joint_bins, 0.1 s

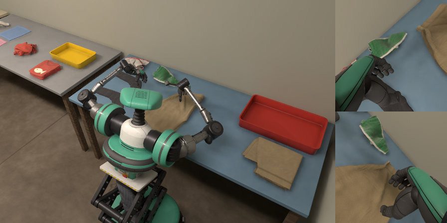R joints 98 26 -58 103 58 -89 44, 583 8 128, 0 6 -100, 92 39 2, 56, tips 15 11 124, 21 82 126, 4 82 126, -13 82 121, -28 84 109. L joints 75 74 -30 112 78 -84 25, 555 324 135, -2 -6 -100, -99 12 1, 49, tips 15 -17 124, 21 -80 125, 4 -81 125, -13 -83 122, -27 -85 109. Torso joints 95. Base. Camera -611 -704 1296, 60 42 -68, 55 -84 -3

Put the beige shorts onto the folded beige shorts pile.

128 128 129 121 128 131 123 148 128 128 128 128 128 128 128 128 128 128 128 128 128 128 128 134 114 123 123 120 123 132 146 128 128 128 128 128 128 128 128 128 128 128 128 128 128 128 128 128 128 128
